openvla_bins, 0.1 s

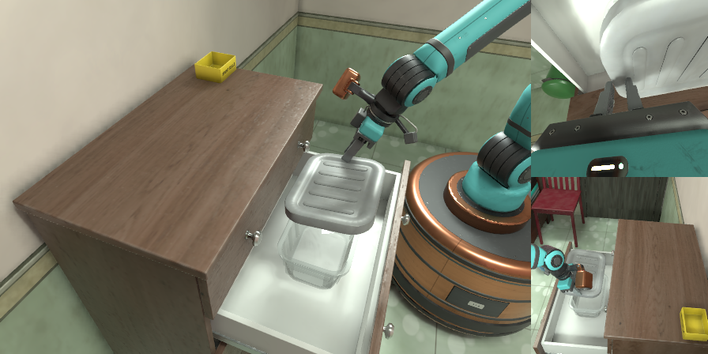R 207 -58 899, -40 63 66, -39 54 -75, 21. Camera 816, 1 -75 -66

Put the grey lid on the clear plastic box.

126 137 139 128 128 128 1
